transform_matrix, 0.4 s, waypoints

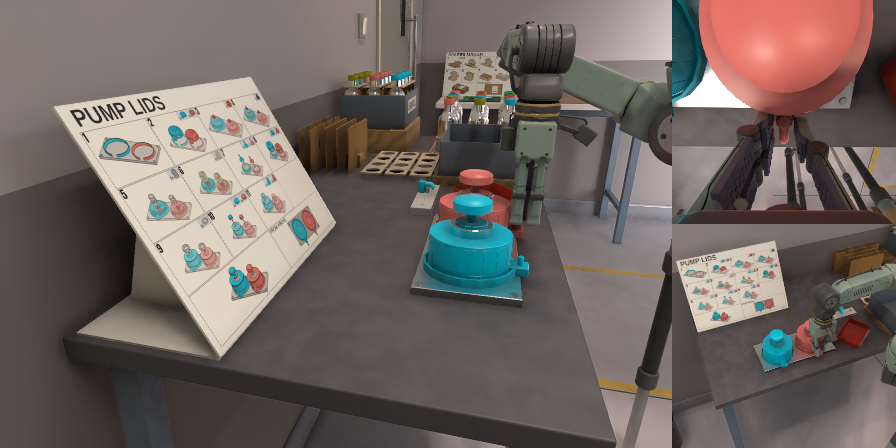R 517 63 56, 0 0 -100, -26 -96 0, 20. Base. Camera 793 804 315, 4 -94 -35, -100 -3 -2
matrix: 0.965 -0.263 0.005 0.517 -0.263 -0.965 -0.003 0.063 0.005 0.002 -1.000 0.056; gripper: 0.020
base: 0.000 0.000 0.000

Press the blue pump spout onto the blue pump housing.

matrix: 0.965 -0.264 0.004 0.517 -0.264 -0.965 -0.002 0.063 0.005 0.001 -1.000 0.066; gripper: 0.025
